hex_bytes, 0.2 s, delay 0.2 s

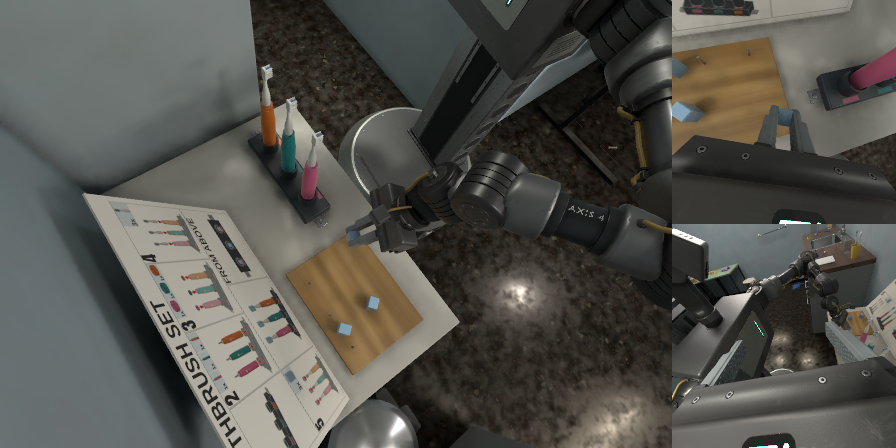R 77 212 689, 69 35 -64, -69 5 -72, 110. L 118 671 223, -56 82 -9, -15 0 99, 17. Base. Camera 1500, 11 93 34, 99 -12 0

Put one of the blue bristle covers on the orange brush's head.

8008008008008008000008058037F9800800800FFC800800800
